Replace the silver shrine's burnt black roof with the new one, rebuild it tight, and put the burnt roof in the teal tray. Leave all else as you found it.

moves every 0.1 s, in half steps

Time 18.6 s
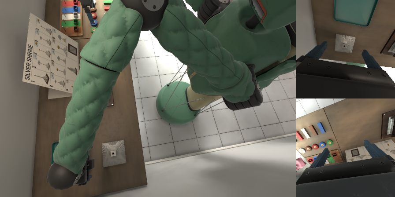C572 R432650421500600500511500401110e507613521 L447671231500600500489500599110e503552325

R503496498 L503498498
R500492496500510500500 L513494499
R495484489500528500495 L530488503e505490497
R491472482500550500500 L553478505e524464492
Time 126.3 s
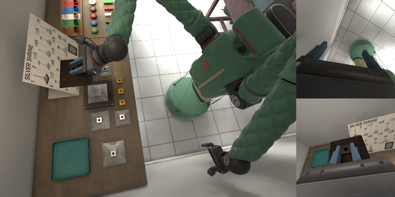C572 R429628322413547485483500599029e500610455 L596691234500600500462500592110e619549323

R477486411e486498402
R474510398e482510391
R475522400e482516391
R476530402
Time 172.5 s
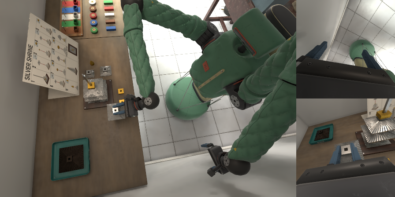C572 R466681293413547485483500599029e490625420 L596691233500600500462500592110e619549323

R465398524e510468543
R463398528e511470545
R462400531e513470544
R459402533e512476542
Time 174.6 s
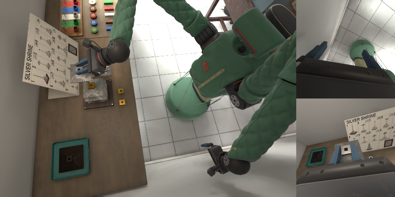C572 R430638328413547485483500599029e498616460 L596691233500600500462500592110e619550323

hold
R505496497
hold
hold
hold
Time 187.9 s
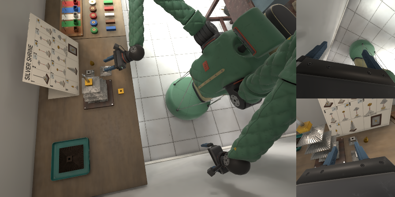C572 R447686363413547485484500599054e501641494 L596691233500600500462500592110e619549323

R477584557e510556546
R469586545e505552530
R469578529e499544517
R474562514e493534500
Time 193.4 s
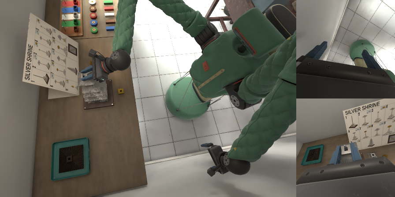C572 R431654327413547485483500599029e495621460 L596691233500600500462500592110e619550323

R502552499e484528493
R504536500
R504514500
hold
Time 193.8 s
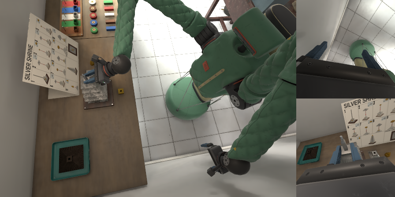C572 R431661327413547485483500599029e493625461 L596691233500600500462500592110e619549323

hold
R502496499500500500525
hold
hold
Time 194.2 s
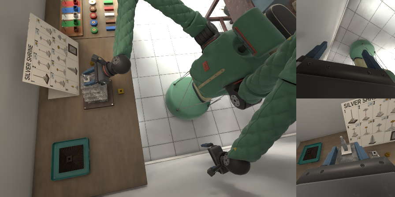C572 R431661327413547485483500599054e493625460 L596691233500600500462500592110e619549323

hold
R512494500
R528486504
R549480507
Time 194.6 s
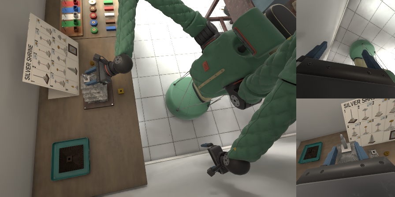C572 R434660328413547485483500599054e494625461 L596691233500600500462500592110e619549323

R568480511e509486506
R577500513e507490507
R577532513e499506506
R570564513e491522501
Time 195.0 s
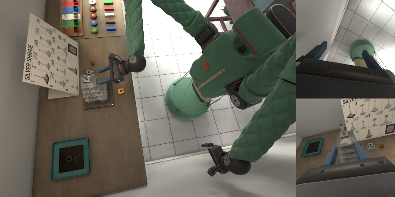C572 R450663331413547485483500598054e495623464 L597691233500600500462500592110e619549323

R562582513e486530497
R557588512e483534492
R553588509e482536486
R551590506e480536479
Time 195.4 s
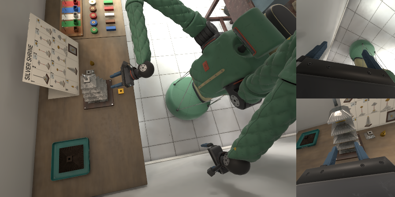C572 R461683333413547485483501599054e493628464 L596691233500600500462500592110e619549323

R550592504
R542590502
R533590500e478548472
R519580500e481540474
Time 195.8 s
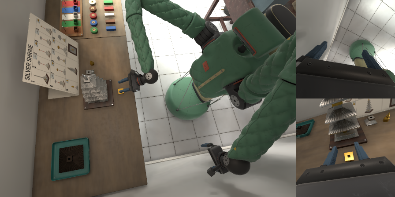C572 R469703334413547485483500599054e488637459 L596691233500600500462500592110e619550323

R502556499e487530480
R493532497e491524489
R496514498
hold
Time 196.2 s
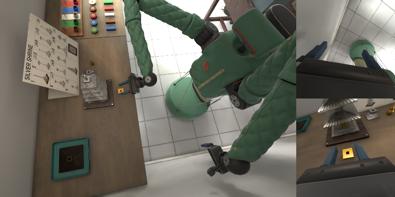C572 R468709334413547485483500599054e487642457 L596691233500600500462500592110e619550323

hold
hold
hold
R502512499
R502528499
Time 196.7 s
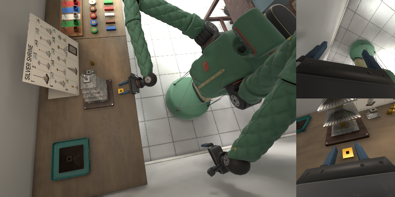C572 R468711333413547485483500599054e486642457 L596691233500600500462500592110e619550323

R500536500
R500534500e492520491
R503518501
R504506500502500499460
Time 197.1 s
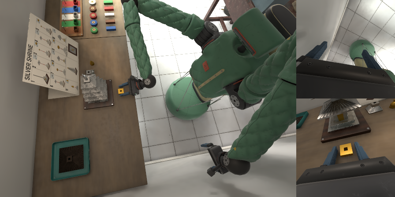C572 R468717334413547485483500599054e485646455 L596691233500600500462500592110e619550323

R502498499502498499460
R502496499500498500460
R502496499500500500460
R502498499500500500490
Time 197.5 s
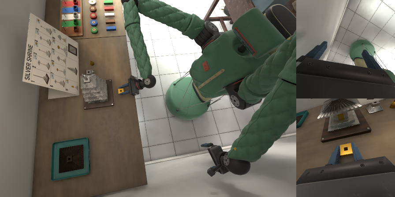C572 R468717334413548485482500598035e485646455 L596691233500600500462500592110e619550323

R502496499500500500490
R503496501500500500490
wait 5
R503498501
hold
hold
R502480499
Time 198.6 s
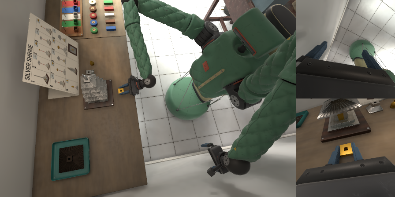C572 R468717334413548484482500598035e485646456 L596691233500600500462500592110e619550323

R502458499
R498428497e511464507
R494410494e514456508
R490396492e517452513
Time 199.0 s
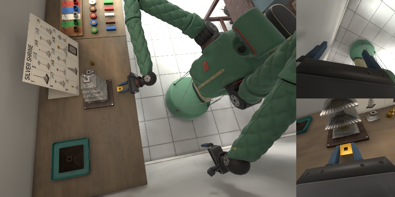C572 R467704333413548484482500598035e488639458 L596691233500600500462500592110e619549323

R487394491e518456510
R485394491e518458510
R482394490e518460506
R478396490e518462506
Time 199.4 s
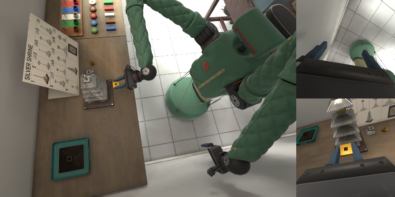C572 R463683331414548485482500598035e492628461 L596691233500600500462500592110e619549323

R475398490e515466502
R472398489e515468498
R468400490e514470496
R460404489e511474495
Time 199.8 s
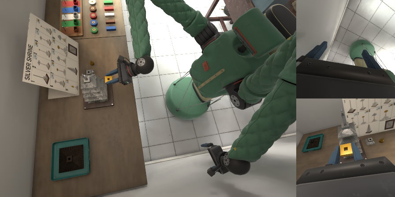C572 R457661329414548485482500598035e496620462 L596691233500600500462500592110e619549323

R454406491e509478492
R445410492e505486490
R436420493e503490486
R424446496501502502500e497500483
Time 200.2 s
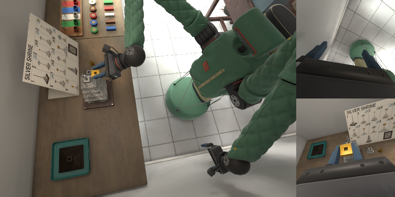C572 R444643327414548485482500598035e498615462 L596691233500600500462500592110e619549323

R423472498e490510485
R441500499e486518490
R467516500
R488514500
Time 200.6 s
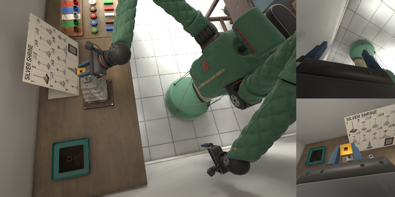C572 R431642327413548486483499599035e497617460 L596691233500600500462500592110e619549323

hold
R504496500
hold
R502500499
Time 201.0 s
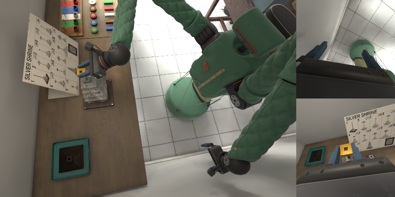C572 R431643327413548486483499599035e497618460 L596691233500600500462500592110e619549323

R502510499
R502520499
R502528499
R502534499
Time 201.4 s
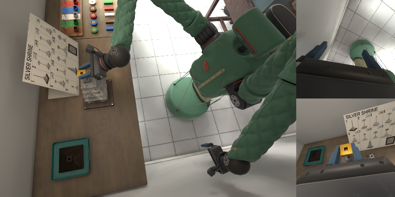C572 R431647327413548486483499599035e496620460 L596691233500600500462500592110e619549323

R503540498e490520495
R503542498e490520495
R503540498e489520493
R503532501
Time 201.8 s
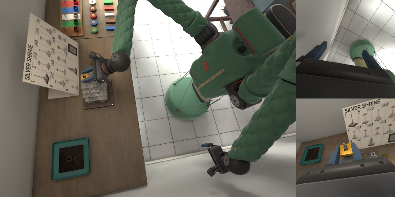C572 R431657327413548485483499599035e494623460 L596691233500600500462500592110e619549323

R503516501
hold
hold
R503498498500500500519
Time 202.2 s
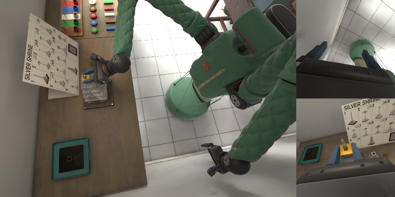C572 R431659327413547485483500599035e494624460 L596691233500600500462500592110e619549323

hold
hold
hold
R510490501
R527484505
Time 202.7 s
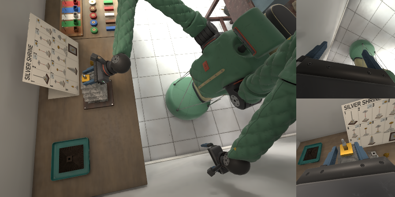C572 R431659327413547485483500599054e494624460 L596691233500600500462500592110e619549323

R547478511
R564474519e512486519
R567482539e515490535
R553500561e515506559
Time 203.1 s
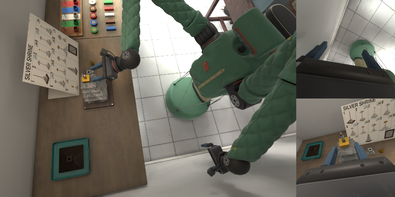C572 R443655332413547485483500599054e497621466 L596691233500600500462500592110e619549323

R527524580e512526573
R499544585e510542576
R476554579e507550571
R462562571e505554561
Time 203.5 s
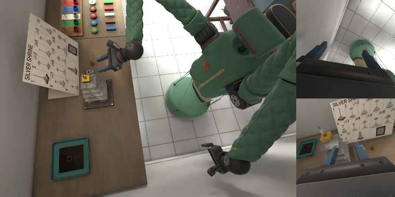C572 R444663349413547485483500599054e500628482 L596691234500600500462500592110e619549323

R453564560e503552550
R447568552e500552542
R443568541e495550527
R442572532e492548517
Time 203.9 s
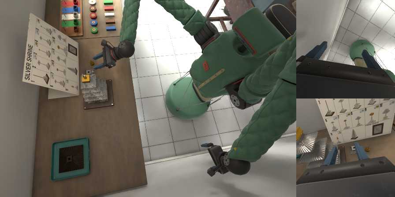C572 R432678361413547485483500599054e501638492 L596691233500600500462500592110e619549323

R442574524e489544505
R441578518e486546500
R443578510e483542492
R448578504498500501500e480540484
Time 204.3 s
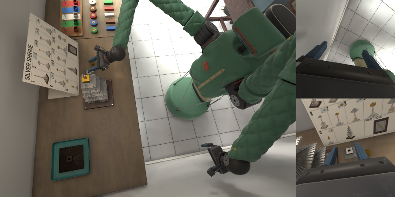C572 R419695365413548485483500599054e499647493 L596691233500600500462500592110e619549323

R458570500e481536481
R473550498e485528483
R486530497
R496510498
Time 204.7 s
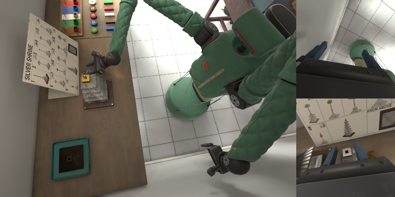C572 R412708365413547485483500599054e496652491 L596691233500600500462500592110e619549323

hold
R502494499
hold
hold
R502506499
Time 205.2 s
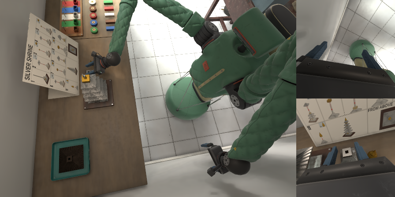C572 R412708365413547485483500599054e496653490 L596691233500600500462500592110e619549323

R502516496
R502520496501498502500
R501518497
R502510499
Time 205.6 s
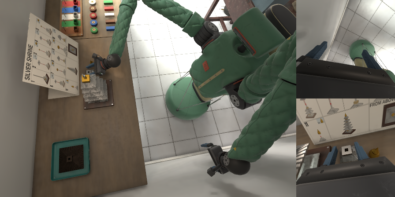C572 R412712364413547485482500598054e495655490 L596691233500600500462500592110e619549323

R502500499500500500460
R503496501500500500460
R503496501500500500460
R502496499500500500460
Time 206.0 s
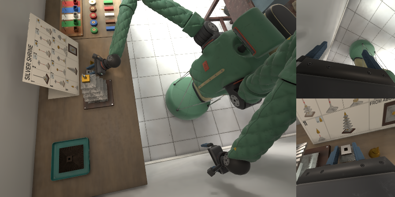C572 R412713365413547485482500598030e495655490 L596691233500600500462500592110e619549323

R502496499500500500470
hold
hold
R503496498
hold
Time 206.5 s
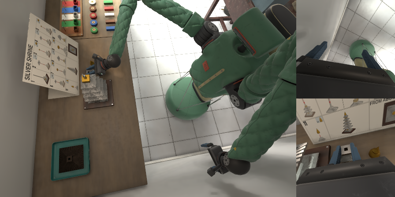C572 R412713364413547484482500598029e495656490 L596691233500600500462500592110e619549323

hold
hold
R502476499e500488496
R502454499e502478496
R508424495e505468497
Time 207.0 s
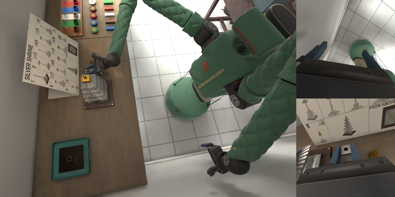C572 R411708364413547484482500598029e496653490 L596691233500600500462500592110e619549323

R514406492e507464496
R518394487e507458493
R520392483e506458491
R522388479e505456485
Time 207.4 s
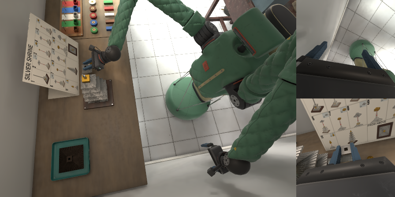C572 R415688362413547484482500598029e498644490 L596691233500600500462500592110e619550323

R523390476e504456481
R524394473e504456476
R524394471e504454472
R526396467e502452466
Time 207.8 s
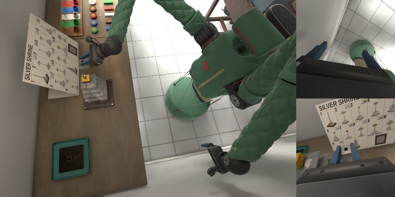C572 R419666357413547484482500598029e500633487 L596691233500600500462500592110e619550323

R526396462
R528400454
R528404450e499454449
R531412440e498452437
